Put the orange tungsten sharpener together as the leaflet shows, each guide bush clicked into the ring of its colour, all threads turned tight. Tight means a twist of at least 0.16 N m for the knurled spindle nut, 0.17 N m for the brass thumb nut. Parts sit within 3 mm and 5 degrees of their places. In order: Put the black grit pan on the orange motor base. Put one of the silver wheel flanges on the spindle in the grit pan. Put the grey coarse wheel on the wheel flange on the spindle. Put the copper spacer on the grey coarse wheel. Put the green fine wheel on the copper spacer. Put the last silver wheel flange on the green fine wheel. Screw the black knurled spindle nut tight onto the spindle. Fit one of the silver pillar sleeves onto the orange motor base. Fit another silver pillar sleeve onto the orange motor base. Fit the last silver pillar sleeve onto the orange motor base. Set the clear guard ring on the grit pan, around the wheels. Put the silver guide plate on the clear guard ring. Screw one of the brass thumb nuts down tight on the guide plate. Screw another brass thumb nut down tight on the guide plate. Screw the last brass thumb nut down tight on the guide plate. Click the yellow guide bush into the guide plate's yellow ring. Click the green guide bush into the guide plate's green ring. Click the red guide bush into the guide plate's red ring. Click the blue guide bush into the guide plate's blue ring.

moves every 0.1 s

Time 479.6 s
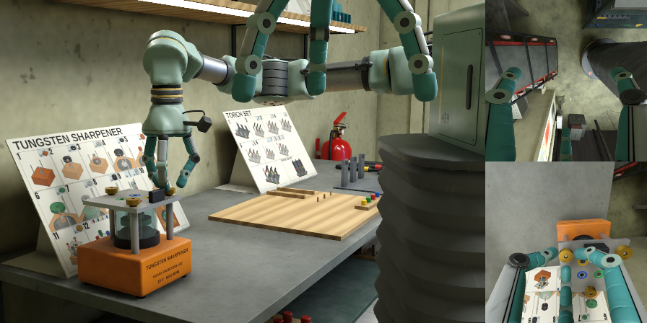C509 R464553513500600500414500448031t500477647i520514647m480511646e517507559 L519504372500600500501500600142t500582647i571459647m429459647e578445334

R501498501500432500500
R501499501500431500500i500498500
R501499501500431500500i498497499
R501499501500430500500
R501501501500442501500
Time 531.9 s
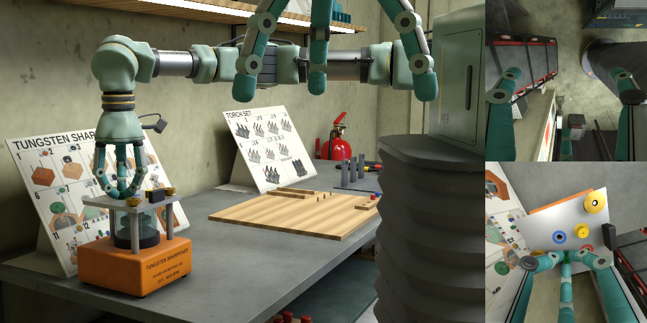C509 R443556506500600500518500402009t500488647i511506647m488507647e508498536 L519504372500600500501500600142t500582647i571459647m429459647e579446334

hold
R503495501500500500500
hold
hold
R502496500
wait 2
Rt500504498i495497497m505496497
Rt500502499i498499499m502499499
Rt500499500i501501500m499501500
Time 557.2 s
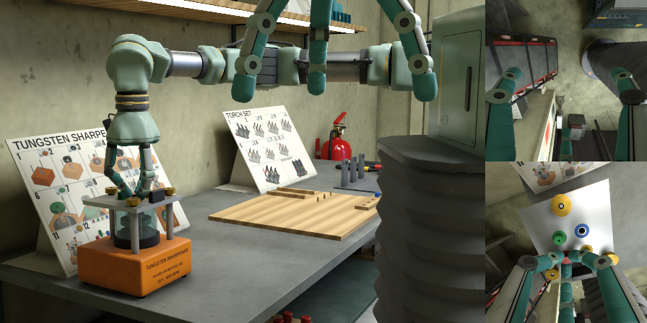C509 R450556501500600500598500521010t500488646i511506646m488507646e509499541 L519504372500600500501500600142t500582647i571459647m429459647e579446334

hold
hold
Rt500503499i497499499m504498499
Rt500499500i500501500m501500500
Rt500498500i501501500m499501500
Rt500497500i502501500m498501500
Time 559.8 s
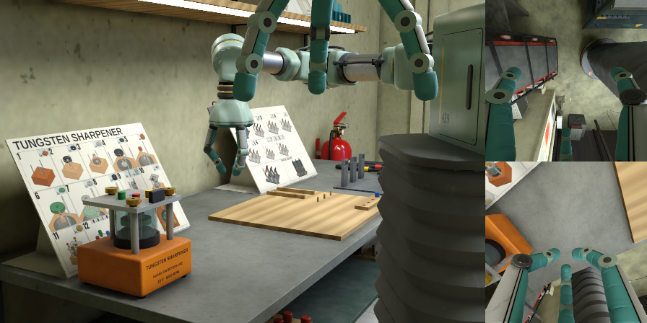C509 R495553550500600500600500499023t500481647i517509646m483510647e548500592 L519504372500600500501500600142t500582647i571459647m429459647e579445334

R551508554500507500500
R551508553500507500500
R551508553500507499500
R551508553500507499500
R551508553500507499500
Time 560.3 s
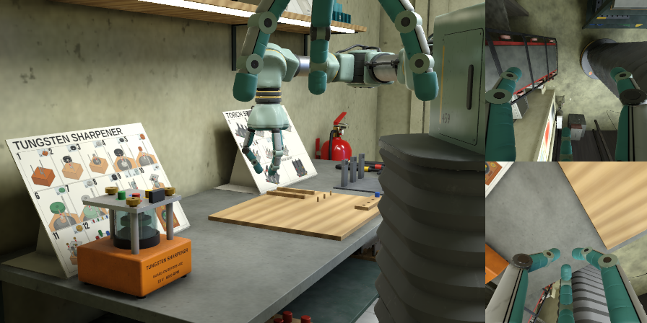C509 R516557572500600499599500489023t500481647i517509646m483510647e576500604 L519504372500600500501500600142t500582647i571459647m429459647e578445334

R551508554501507500500
R551508553500507500500
R551508553500507500500
R551508553500507500500
R551508553501507500500e556492495
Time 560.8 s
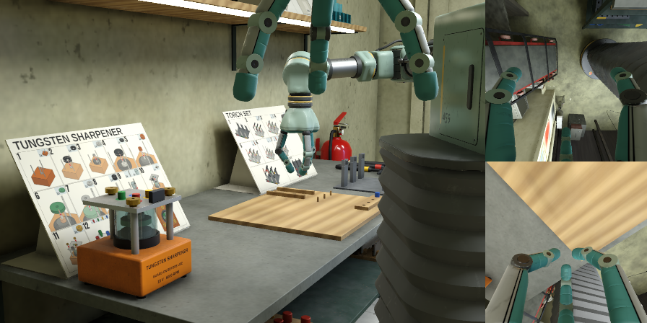C509 R536561594500600499598500479023t500481647i517509646m483510647e603497606 L519504372500600500501500600142t500582647i571459647m429459647e578445334

R551508553501507500500e551495493
R551508553500507500500
R551508553500507500500
R551508553500507500500
R551508553501507500500
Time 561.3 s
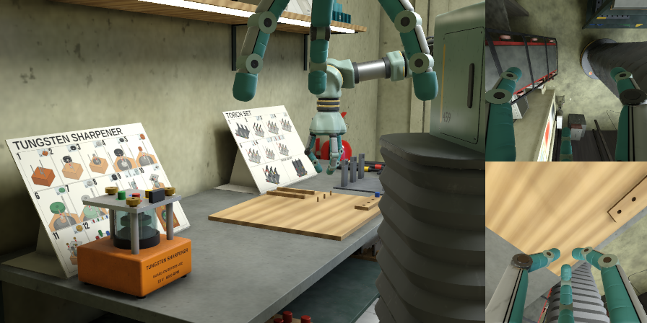C509 R556565616500600499595500470023t500481647i517509646m483510647e623494602 L519504372500600500501500600142t500582647i571459647m429459647e578445334

R551508553501507500500e529499490
R551508553501507500500
R551508553500507500500
R551508553500507500500
R551508553500507500500
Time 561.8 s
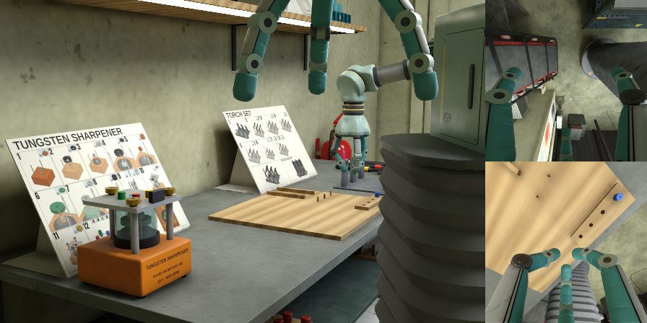C509 R577569637500600499592500460023t500481647i517509646m483510647e633493599 L519504372500600500501500600142t500582647i571459647m429459647e578445334

R550507553501507500500e502506500
R550507553501507500500
R548508550501506500500
R545511546501506499500
R536515536501505499500
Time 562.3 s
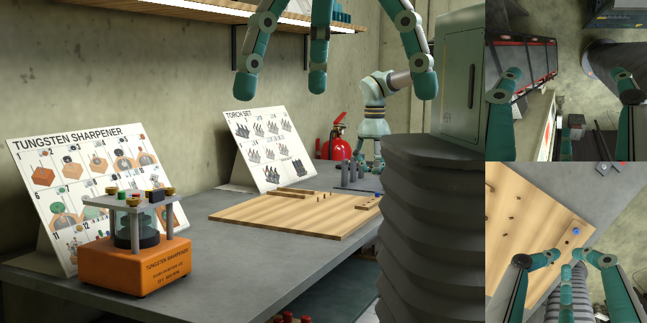C509 R596573658500600499588500452023t500481647i517509646m483510647e631496599 L519504372500600500501500600142t500582647i571459647m429459647e578445334

R524519524
R513518513
R506512505
hold
hold
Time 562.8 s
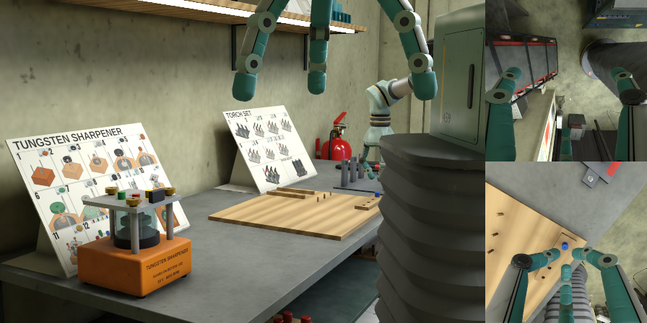C509 R601579663500600500587500450023t500481647i517509646m483510647e627500601 L519504372500600500501500600142t500582647i571459647m429459647e578445334

hold
hold
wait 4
R500498497
R500498496
hold
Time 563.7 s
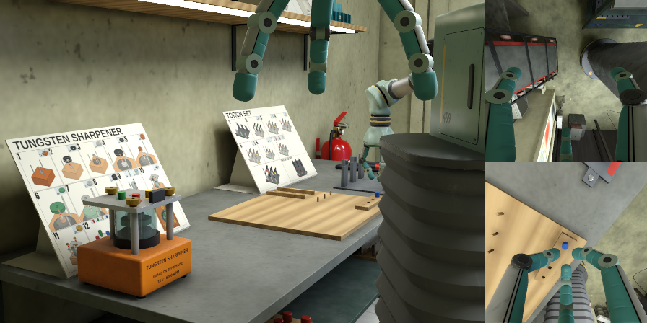C509 R600579663500600500587500450023t500481647i517509646m483510647e627500601 L519504372500600500501500600142t500582647i571459647m429459647e578445334

hold
hold
R500508499
R500518499
R500527499e494519501
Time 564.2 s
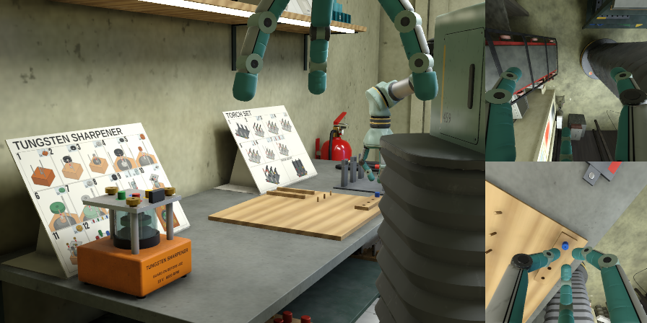C509 R600581662500600500587500450023t500481647i517509646m483510647e627501601 L519504372500600500501500600142t500582647i571459647m429459647e578445334

R500530500e492521501
R501526500e493519501
R501519500e493512501
R501509499
hold
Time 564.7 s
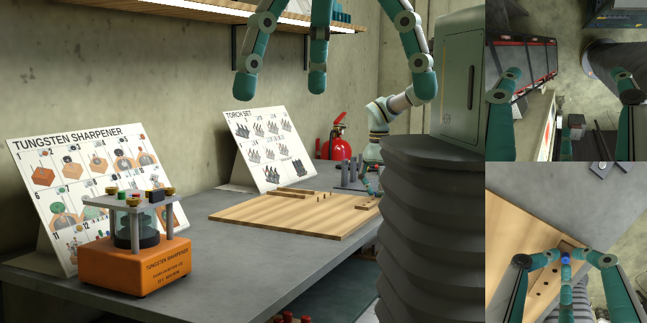C509 R600591663500600500587500450023t500481647i517509646m483510647e624507602 L519504372500600500501500600142t500582647i571459647m429459647e578445334

hold
R501499499
hold
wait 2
Rt500505500i496498500m504497500
hold
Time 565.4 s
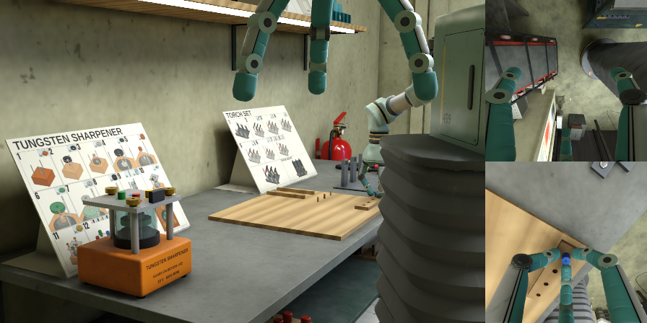C509 R600592663500600500587500450022t500482647i517509646m484510647e624507602 L519504372500600500501500600142t500582647i571459647m429459647e578445334

Rt500505500i496498500m505497500
Rt500505500i496498500m505497500
Rt500505500i496498500m505497500
Rt500500499i496498500m505497500
Rt500503499i496498498m504498498
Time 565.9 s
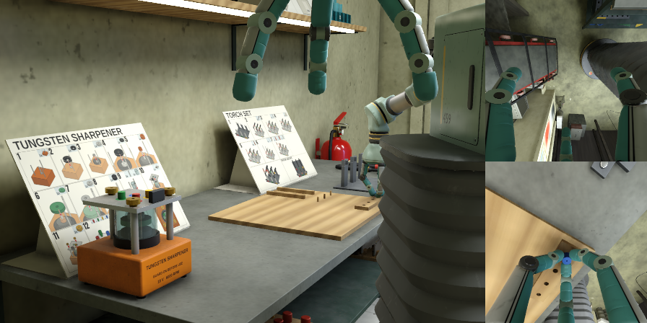C509 R600591663500600500587500450011t500487647i512507647m489507648e624507602 L519504372500600500501500600142t500582647i571459647m429459647e578445334

Rt500506497i492496495m508495495
R501497500t500508496i491495494m509495494
R501491499
R501486499t500506497m508496495
R502483498i492495496
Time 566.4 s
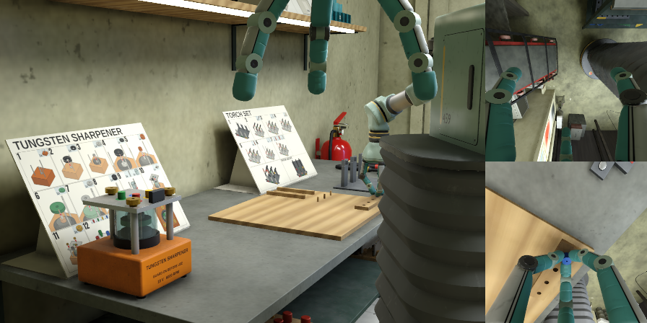C509 R600590663500600500587500450009t500488646i512507646m489506647e625506602 L519504372500600500501500600142t500582647i571459647m429459647e578445334

R501486499
hold
hold
hold
R501498499
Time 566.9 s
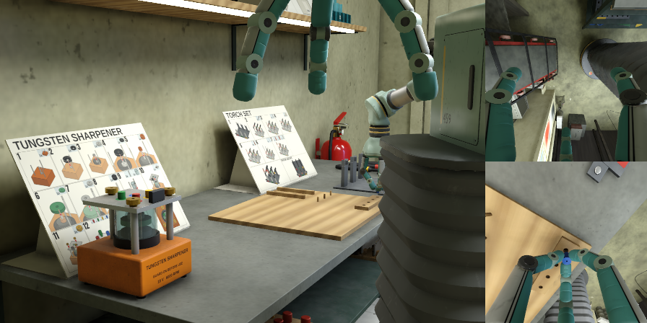C509 R600587663500600500587500450009t500488646i512507646m489506646e625504601 L519504372500600500501500600142t500582647i571459647m429459647e578445334

hold
hold
R496492493
R489487487500500501500
R476484474501500502500
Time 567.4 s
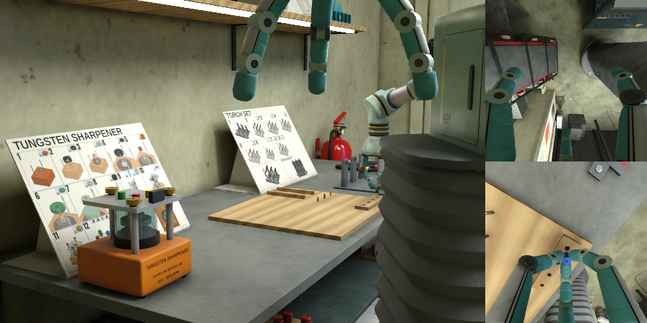C509 R599585661500600500587500450009t500488646i512507646m489506646e627503601 L519504372500600500501500600142t500582647i571459647m429459647e578445334

R465484463
R456485454502500503500e519489493
R452485449e513493495
R450486448501500503500e508497497
R450486448501500503500e502499499
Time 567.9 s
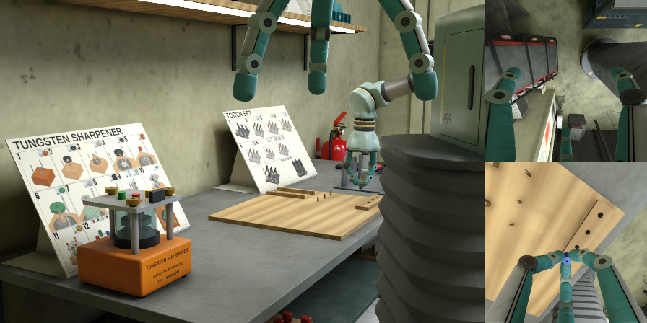C509 R582580645497600502587504450009t500488646i512507646m489506646e633499599 L519504372500600500501500600142t500582647i571459647m429459647e578445334

R450486448501499503500
R450486448501499503500
R450486447501499503500
R450486447501500503500m508497496
R450486447501500503500e476502510
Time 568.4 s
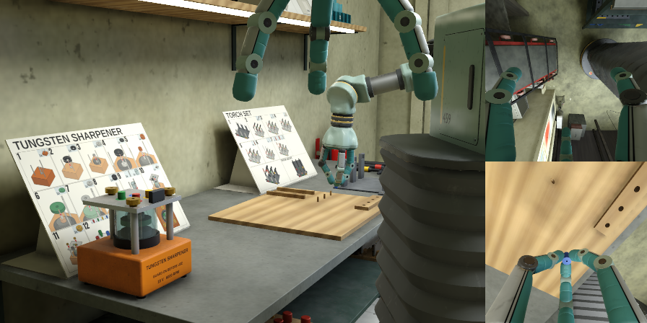C509 R561575624493600504587508451009t500488646i512507646m489506646e630498600 L519504372500600500501500600142t500582647i571459647m429459647e578445334

R450486448501500503500e470504509
R450486448501500503500e465505510
R450486448501500503500e459504511
R450486448501500503500
R450486448501499503500
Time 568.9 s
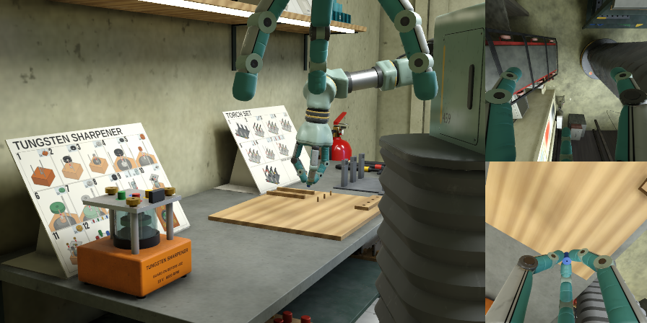C509 R540569603490599506586512451009t500488646i512506646m490506646e615499604 L519504372500600500501500600142t500582647i571459647m429459647e578445334

R450485448501499503500
R450485448501499503500
R450486448501500503500
R450486448501500503500
R450486447501500503500
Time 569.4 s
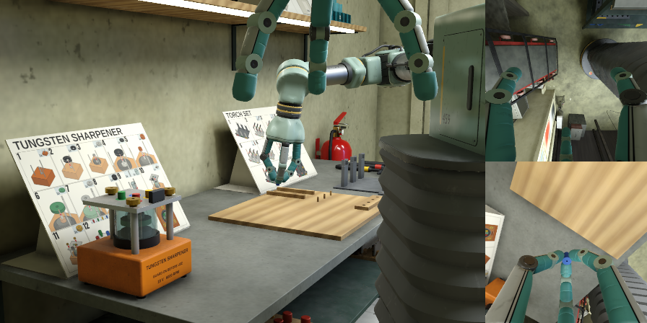C509 R519564582486599508586516452009t500488646i512506646m490506646e591499606 L519504372500600500501500600142t500582647i571459647m429459647e578445334

R450486448502500503500
R450486448502500503500e429494484 Le499500500
R450486448502500503500
R450485448501499503500
R451486448501499503500
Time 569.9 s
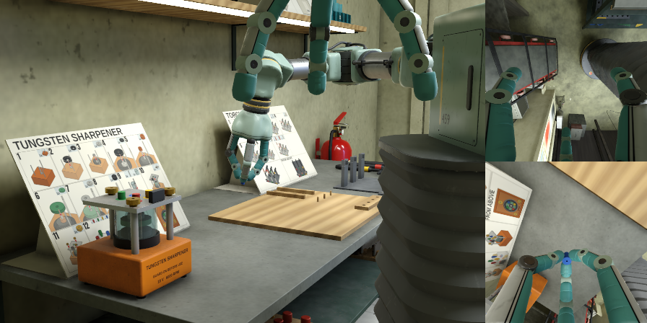C509 R500560563483598510586520452009t500488646i512506646m490506646e563498600 L519504372500600500501500600142t500582647i571459647m429459647e578445334

R451486448501499504500
R451486448502500504500
R450486448
R450486448502500503500i491494495m507497497
R450486449501500503500
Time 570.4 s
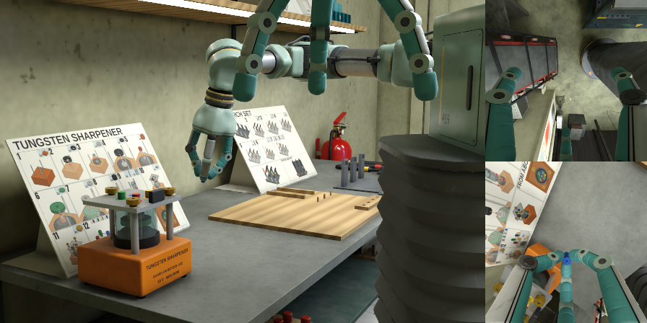C509 R477554540478597512585525453009t500488646i512506646m490506646e538495585 L519504372500600500501500600142t500582647i571459647m429459647e578445334

R450486449501500504500
R451486449501500503500
R452486449502499503500
R456489454502499503500
R463495461
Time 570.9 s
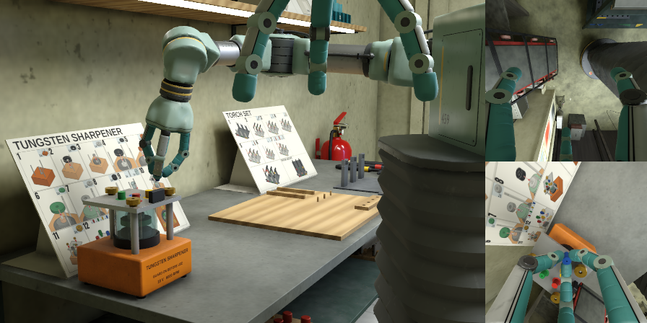C509 R456549520475596514584529454009t500488646i512506646m489506647e520492563 L519504372500600500501500600142t500582647i571459647m429459647e579446334

R474506473501500503500
R485514484500500502500
R494514494
hold
R501502501i491495495m507496496
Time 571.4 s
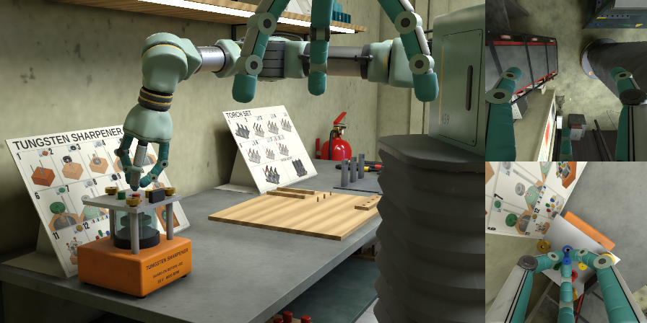C509 R449553512473595515584531455009t500488646i512506646m489506647e515494554 L519504372500600500501500600142t500582647i571459647m429459647e579446334

hold
hold
hold
hold
hold
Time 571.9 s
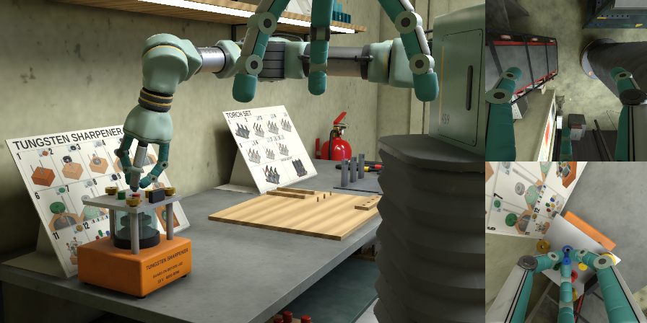C509 R449553512473595515584531455009t500488646i512506646m489506646e515495554 L519504372500600500501500600142t500582647i571459647m429459647e579446334

hold
hold
R501498502
R502498503
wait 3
R501499501
hold
hold
